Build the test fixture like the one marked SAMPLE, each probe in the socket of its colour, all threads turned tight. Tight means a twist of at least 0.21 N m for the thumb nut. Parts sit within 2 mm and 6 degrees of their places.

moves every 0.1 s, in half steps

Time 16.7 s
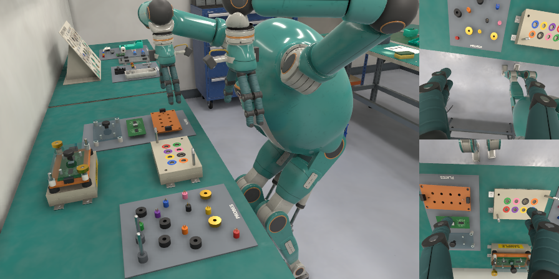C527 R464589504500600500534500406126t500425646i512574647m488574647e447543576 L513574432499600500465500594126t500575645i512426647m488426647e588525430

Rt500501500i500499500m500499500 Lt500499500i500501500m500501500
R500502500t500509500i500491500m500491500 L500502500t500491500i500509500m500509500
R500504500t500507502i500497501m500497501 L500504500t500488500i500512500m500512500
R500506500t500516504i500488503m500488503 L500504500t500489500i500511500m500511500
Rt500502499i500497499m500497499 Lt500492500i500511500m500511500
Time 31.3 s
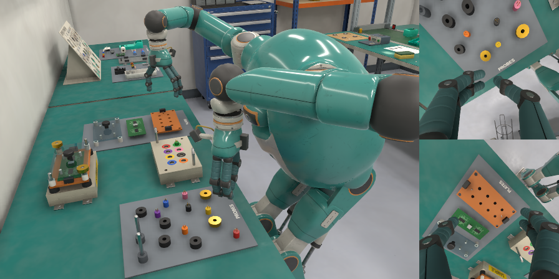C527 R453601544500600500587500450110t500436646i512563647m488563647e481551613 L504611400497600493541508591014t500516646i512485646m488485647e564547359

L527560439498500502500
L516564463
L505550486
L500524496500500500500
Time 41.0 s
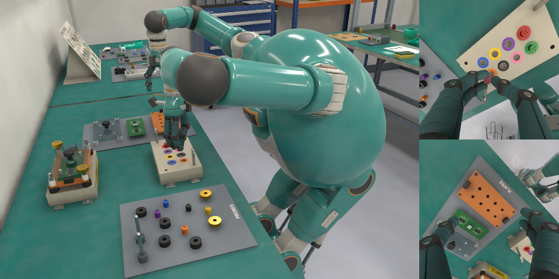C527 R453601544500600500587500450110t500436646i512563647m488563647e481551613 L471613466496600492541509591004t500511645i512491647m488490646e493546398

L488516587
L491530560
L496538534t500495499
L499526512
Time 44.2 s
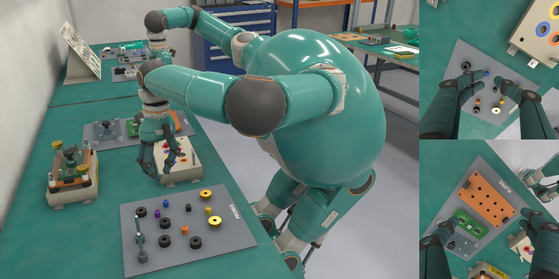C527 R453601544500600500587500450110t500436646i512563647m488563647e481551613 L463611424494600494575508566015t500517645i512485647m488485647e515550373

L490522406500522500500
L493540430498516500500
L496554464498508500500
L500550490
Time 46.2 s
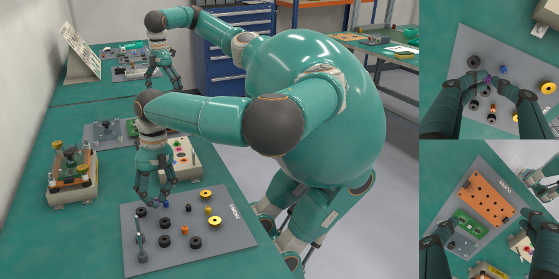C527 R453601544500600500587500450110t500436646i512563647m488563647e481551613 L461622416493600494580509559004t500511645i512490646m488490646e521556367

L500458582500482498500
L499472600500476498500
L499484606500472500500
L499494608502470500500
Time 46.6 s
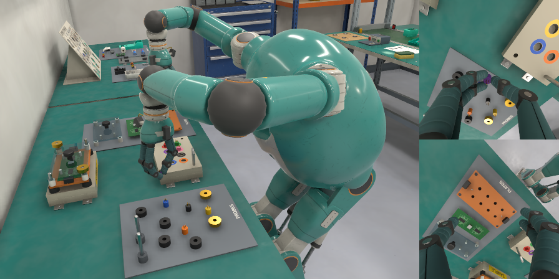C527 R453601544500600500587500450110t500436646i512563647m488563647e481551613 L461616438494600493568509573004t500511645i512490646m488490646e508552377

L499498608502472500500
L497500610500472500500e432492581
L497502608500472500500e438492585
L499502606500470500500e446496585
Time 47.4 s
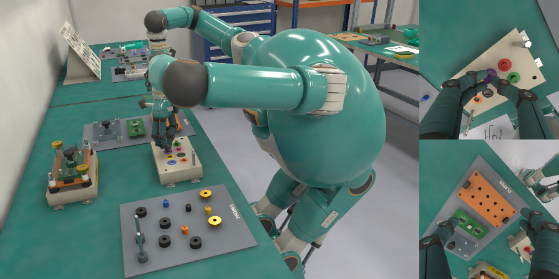C527 R453601544500600500587500450110t500436646i512563647m488563647e481551613 L461619478496600493541508591004t500511645i512490646m488490646e486552409

L500504508500500500500
hold
hold
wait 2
L500504500
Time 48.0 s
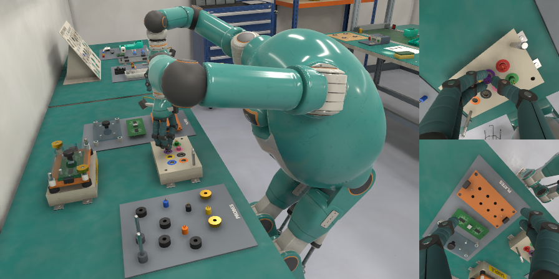C527 R453601544500600500587500450110t500436646i512563647m488563647e481551613 L461619478496600493541509591004t500511645i512490646m488490646e485552410

L502510502
L502512502
L500510500t500497499m500502500
L500508498t500499500i500501500m500501500
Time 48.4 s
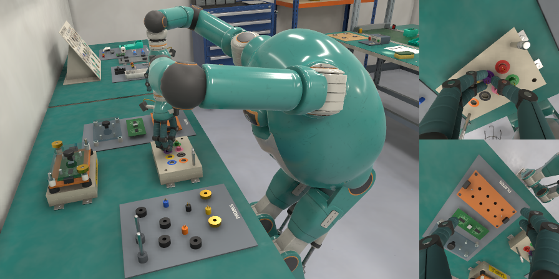C527 R453601544500600500587500450110t500436646i512563647m488563647e481551613 L461622478496600493541509591004t500511645i512490646m488490646e485553410

Lt500501500i500499500m500499500
L500502500t500502500i500498500m500498500
Lt500503500i500497500m500497500
hold
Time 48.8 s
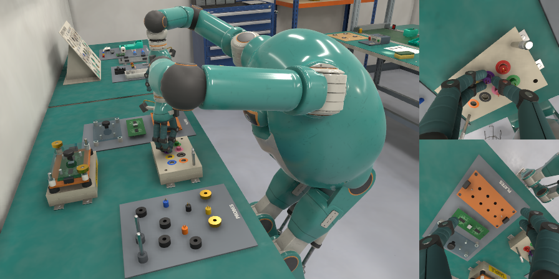C527 R453601544500600500587500450110t500436646i512563647m488563647e481551613 L461622478496600493541509591008t500513645i512488646m488488646e485554410

hold
Lt500502500
L500488498
L502464496
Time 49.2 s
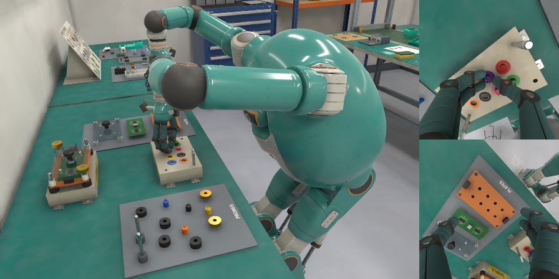C527 R453601544500600500587500450110t500436646i512563647m488563647e481551613 L461621478496600493541508591011t500515645i512486646m488487646e485553410

L507452480i500499500m500499500
L516464447t500501501
L524482419m500498500
L528494407i500499500
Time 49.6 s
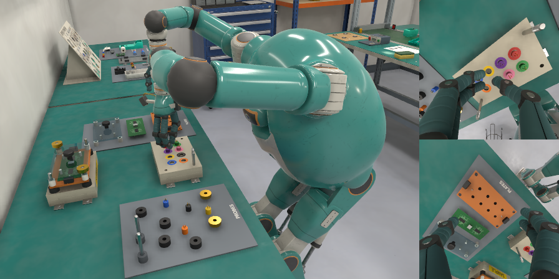C527 R453601544500600500587500450110t500436646i512563647m488563647e481551613 L465614468495600493541508591013t500516645i512486646m488486646e491549400

L530498405e556494417
L530500407e562494421
L530500407e567498427
L530500405e575502426
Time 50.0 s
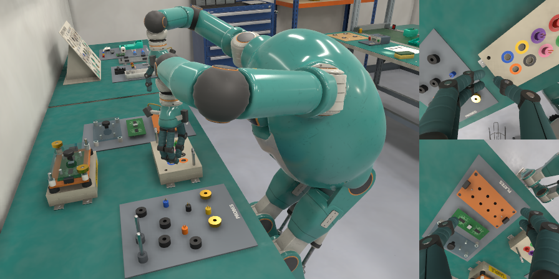C527 R453601544500600500587500450110t500436646i512563647m488563647e481551613 L471614446496600493541508591014t500516646i512485646m488485646e504549382

L528498407e579502432
L528500407e583498440
L528506411
L526518417
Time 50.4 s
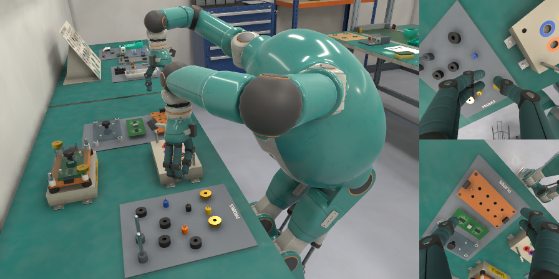C527 R453601544500600500587500450110t500436646i512563647m488563647e481551613 L477614426496600493541508591014t500516646i512485646m488485646e522549368

L519532435
L511544467
L504542492
L500522500
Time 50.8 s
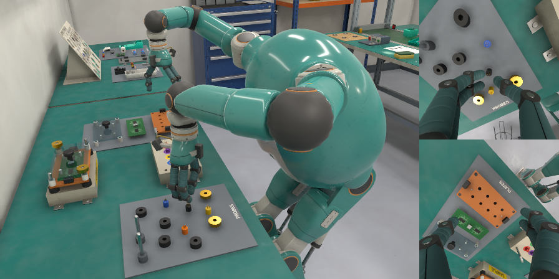C527 R453601544500600500587500450110t500436646i512563647m488563647e481551613 L479622417496600492541508591014t500516646i512485646m488485646e530553364

hold
hold
L498514500
L498528500
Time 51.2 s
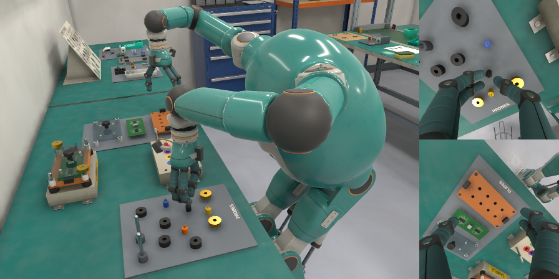C527 R453601544500600500587500450110t500436646i512563647m488563647e481551613 L479624417496600492541509591014t500516646i512485646m488485646e529553364

L500530500
L500522500t500495500i500504500m500504500
L502514500
L500506500i500504500m500504500
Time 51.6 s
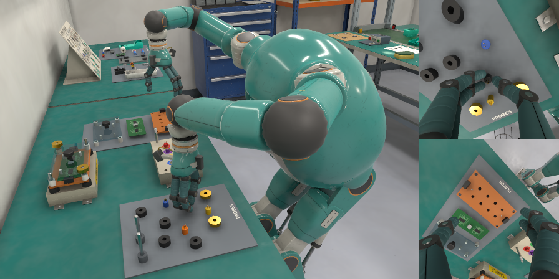C527 R453601544500600500587500450110t500436646i512563647m488563647e481551613 L479629417496600492541509591009t500513646i512487646m488487646e528556364

Lt500498499i500501500m500501500
Lt500495498i500503499m500503499
Lt500496498i500502499m500502499
Li500503499m500503499
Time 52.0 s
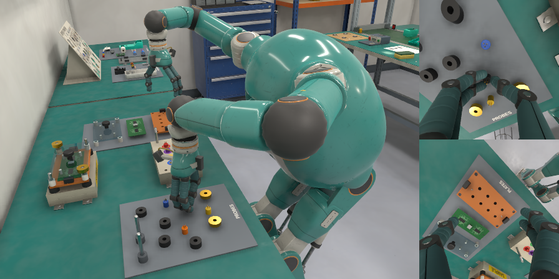C527 R453601544500600500587500450110t500436646i512563647m488563647e481551613 L479629417496600492541509591005t500510645i512489646m488488646e528556364

L500496500
L500472504
L499446512e500470506
L494432534
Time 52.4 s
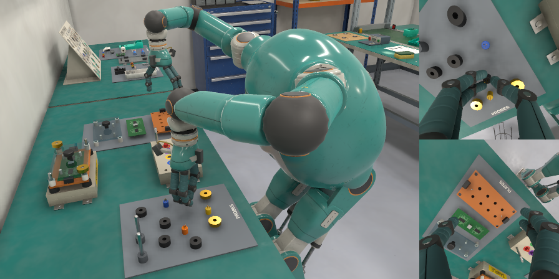C527 R453601544500600500587500450110t500436646i512563647m488563647e481551613 L479623418496600492541509591005t500510645i512489646m488489646e528553364

L491430558
L488448579
L484466591
L485482599t500497499i500503499
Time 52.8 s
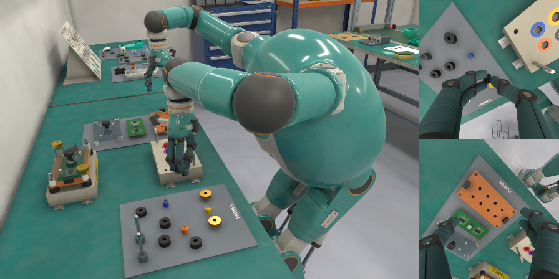C527 R453601544500600500587500450110t500436646i512563647m488563647e481551613 L477611434496600492541509591005t500510645i512489646m488489646e516548373

L485492601m500503499e421486568
L485500601
L485506601
L485516599t500496499
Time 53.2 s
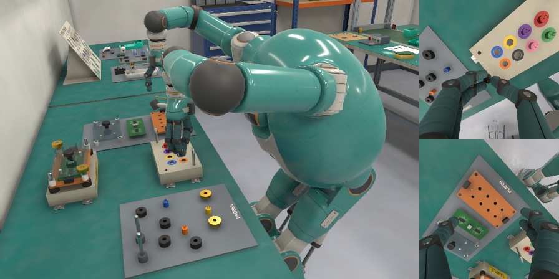C527 R453601544500600500587500450110t500436646i512563647m488563647e481551613 L474611457496600492541509591005t500511645i512489646m488489646e499547389

L486524595
L491536566
L496542536i500504499m500503499e477516533
L499528514m500504499
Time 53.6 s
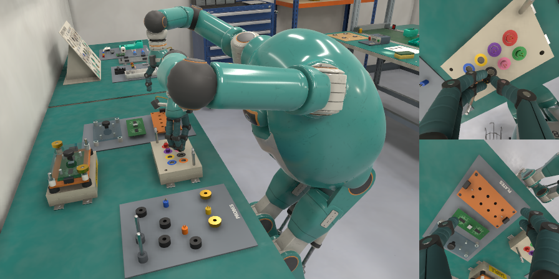C527 R453601544500600500587500450110t500436646i512563647m488563647e481551613 L472618472496600492541509591004t500510645i512489646m488489646e489550403

hold
L500500500
hold
L500502500
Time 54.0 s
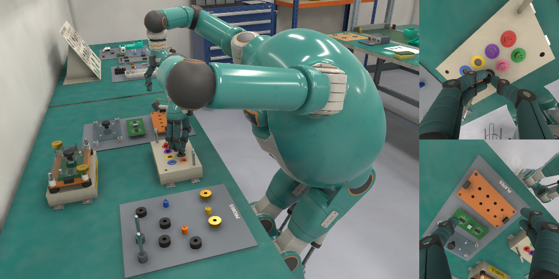C527 R453601544500600500587500450110t500436646i512563647m488563647e481551613 L472619472496600493541509591004t500510645i512489646m488490646e489550403

L500504500
L500508502
L500512502
L500512500i500503499m500502499
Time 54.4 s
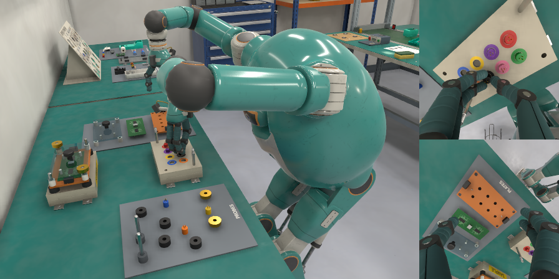C527 R453601544500600500587500450110t500436646i512563647m488563647e481551613 L471621473495600493541509591004t500510645i512489646m488490646e488551403

L502508498t500499500i500501500m500501500
L502506500t500501500i500499500m500499500
L500502500t500502500i500498500m500498500
Lt500504500i500497500m500497500
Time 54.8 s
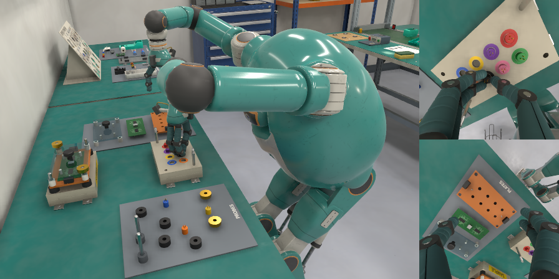C527 R453601544500600500587500450110t500436646i512563647m488563647e481551613 L472622472495600493541508591007t500511645i512488647m488488646e488552403

Lt500504500i500497500m500497500
Lt500504500i500497500m500497500
Li500499500m500499500
L502478496t500503501
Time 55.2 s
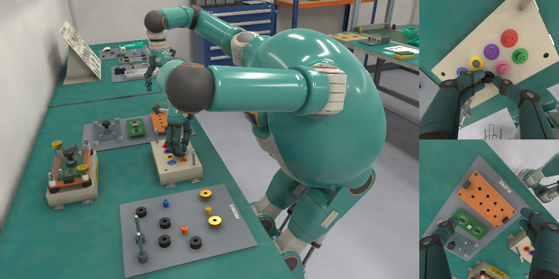C527 R453601544500600500587500450110t500436646i512563647m488563647e481551613 L472622472496600493541508591013t500515645i512485647m488485647e488552403

L504452490
L511438467500502500500t500501500
L519438441500506500500
L526452423500512500500
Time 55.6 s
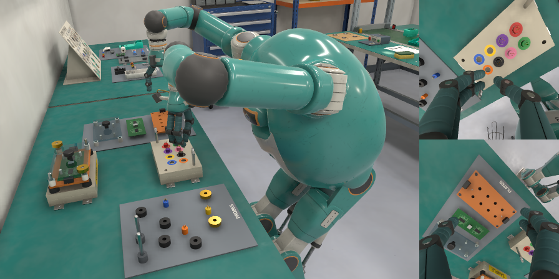C527 R453601544500600500587500450110t500436646i512563647m488563647e481551613 L475609463495600493544508589014t500516645i512485647m488485647e494546396

L532468412500518500500m500499500e567484423
L534482406500520498500e576492418
L534492406500518498500e582502420
L532500406500518500500e587508428
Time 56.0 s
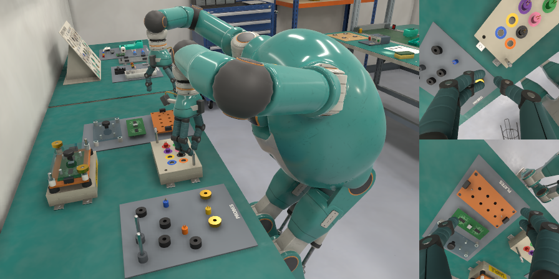C527 R453601544500600500587500450110t500436646i512563647m488563647e481551613 L482605443495600494556508582015t500516645i512485647m488485647e510545378

L532504406498518500500e593508434
L534514406498520500500
L534524408500520500500
L528540419500516500500
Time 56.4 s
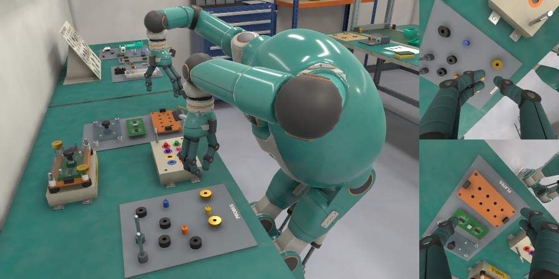C527 R453601544500600500587500450110t500436646i512563647m488563647e481551613 L489609422493600495567509573015t500516645i512485647m488484647e533548364

L523556431
L516562453500504500500
L509558478
L504538492
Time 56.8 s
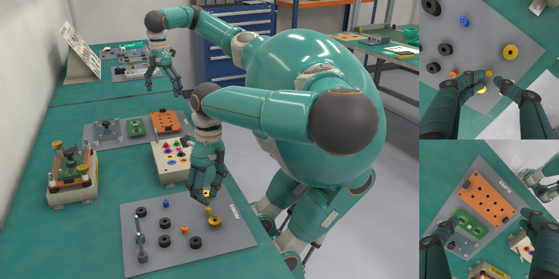C527 R453601544500600500587500450110t500436646i512563647m488563647e481551613 L492622413494600495570508571015t500516645i512485647m488484647e544552360

L502514498
hold
hold
L498514500498500498500
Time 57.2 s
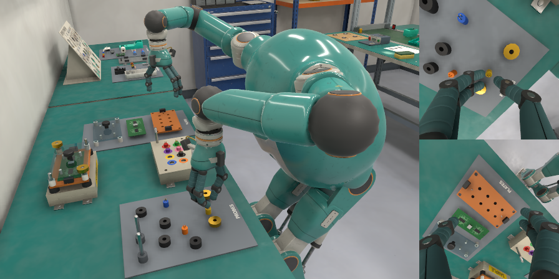C527 R453601544500600500587500450110t500436646i512563647m488563647e481551613 L492623413493600494570509571015t500516645i512485647m488484647e544553360

L498528500
L498530500
L500522500t500496500i500504500m500504500
L502514500t500495500i500505500m500505500
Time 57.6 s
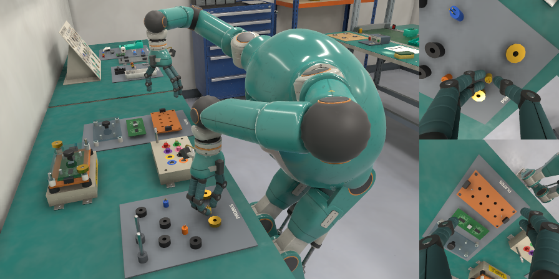C527 R453601544500600500587500450110t500436646i512563647m488563647e481551613 L491629413494600494570509571011t500515645i512487647m488486647e542555360

Lm500505500e498496502
Lt500498499i500502499m500502499
Lt500495498i500504498m500504498
hold
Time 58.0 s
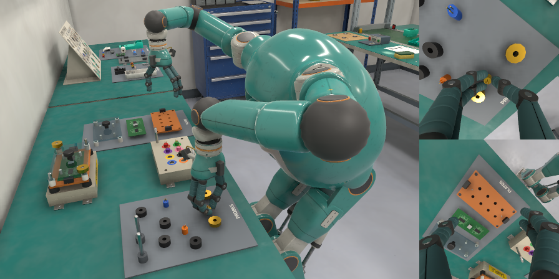C527 R453601544500600500587500450110t500436646i512563647m488563647e481551613 L492629413494600494570509571005t500512645i512490646m488489646e541554360

Lm500503499
L498496500
L498474504
L494450510
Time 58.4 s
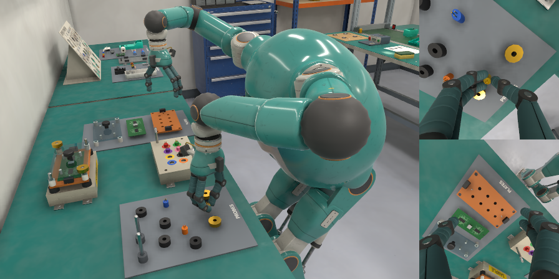C527 R453601544500600500587500450110t500436646i512563647m488563647e481551613 L491625414494600494570509571004t500511645i512490646m488489646e542554360

L485436529
L474434549500496498500
L463446568500488498500e417480532
L458464578500482500500
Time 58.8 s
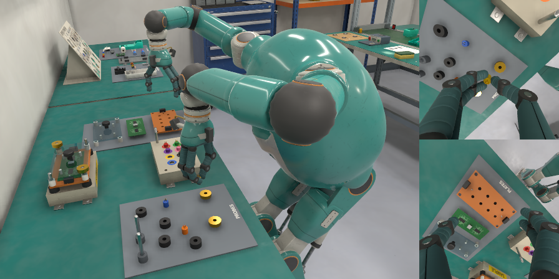C527 R453601544500600500587500450110t500436646i512563647m488563647e481551613 L485613426495600493565508575004t500511645i512490646m488489646e531550364

L456478584500480500500
L456488586500482500500
L456496586500484500500e411494564
L454502586500484502500e417494572
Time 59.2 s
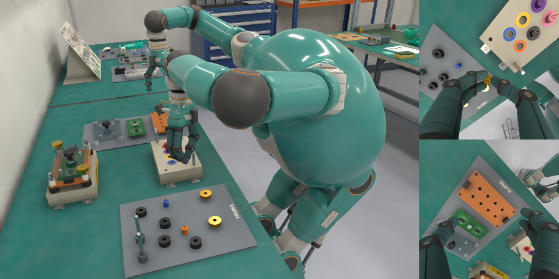C527 R453601544500600500587500450110t500436646i512563647m488563647e481551613 L476610445496600493555508583004t500511645i512490646m488489646e510548377

L454504588500482502500e423498576
L456510588500480502500e429506577
L456516584502482502500e439508577
L460524578502486500500
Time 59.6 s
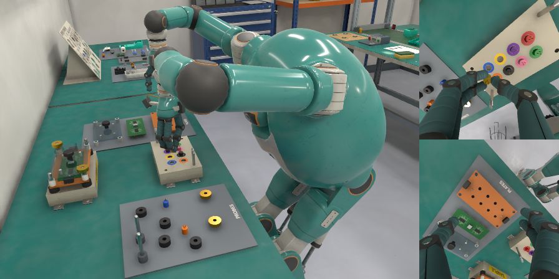C527 R453601544500600500587500450110t500436646i512563647m488563647e481551613 L466613464496600493543508590004t500511645i512490646m488489646e494549394

L473536557
L485540531
L492526510
L498508502500500502500
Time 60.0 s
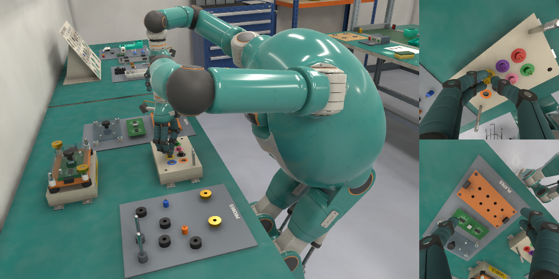C527 R453601544500600500587500450110t500436646i512563647m488563647e481551613 L463619470496600493541508591004t500511645i512490646m488489646e488553402

hold
hold
L500506500
L502510500
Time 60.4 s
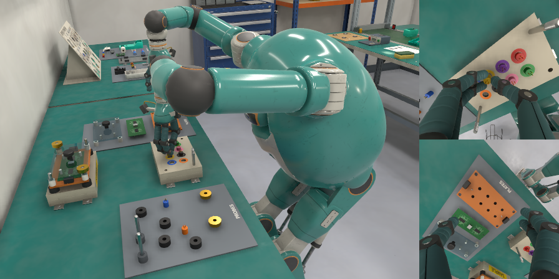C527 R453601544500600500587500450110t500436646i512563647m488563647e481551613 L463620470496600492541509591004t500511645i512490646m488489646e488553403

L502512500
L500512500t500497499i500501500
L500508500t500499500m500501500
Lt500501500i500499500m500499500
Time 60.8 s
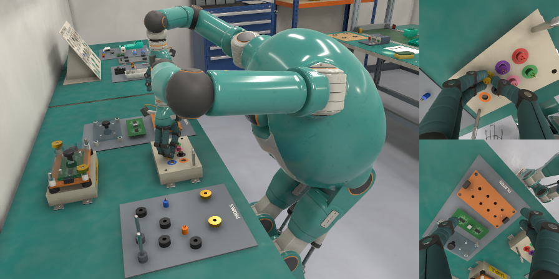C527 R453601544500600500587500450110t500436646i512563647m488563647e481551613 L464622470496600493541509591005t500511645i512490646m488489646e488555403

Lt500503500i500498500m500498500
L500502500t500503500i500497500m500497500
hold
hold
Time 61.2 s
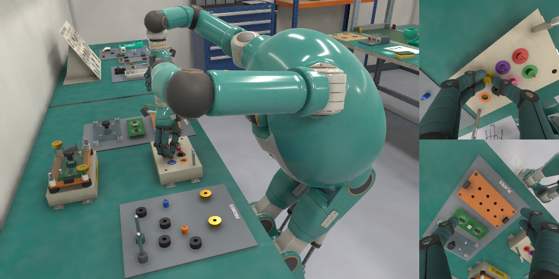C527 R453601544500600500587500450110t500436646i512563647m488563647e481551613 L464622470496600493541509591009t500513644i512487646m488486646e488555402

L500470494
L503444482t500503501
L512452447i500499500
L520478411
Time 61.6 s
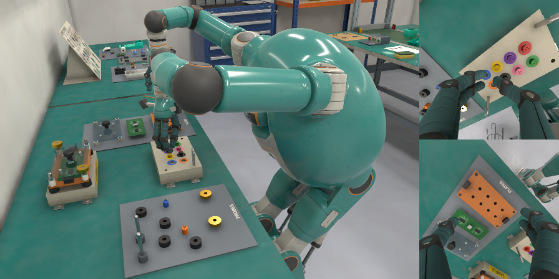C527 R453601544500600500587500450110t500436646i512563647m488563647e481551613 L465614462496600492541509591012t500515645i512487646m488486646e492551397

L523496393i500498500e566494411
L523500391t500501500e574492415
L525500393m500499500
L523500393
